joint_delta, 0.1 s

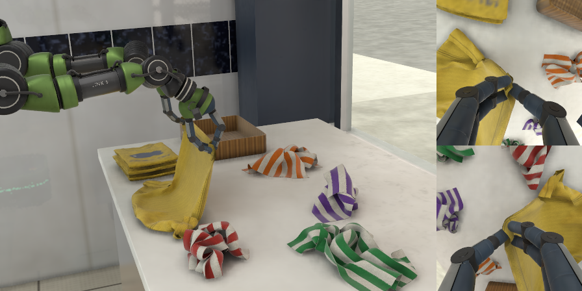R joints -5 19 77 -16 -43 -157, 705 -191 216, 25 0 -97, -95 18 -25, 0, tips 0 -9 145, 12 7 146, -12 8 146. L joints -14 21 73 -25 -44 -146, 708 106 216, 26 -1 -97, 95 16 25, 0, tips 0 7 145, 12 -6 146, -12 -6 146. Torso joints 841. Base. Camera 338 -1486 644, 27 91 -30, 95 -30 -5

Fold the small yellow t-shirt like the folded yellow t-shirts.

R499481543504482495500t500523487i500482492m500484493 L497481545502481492500t500478487i500518491m500518491 B500500500
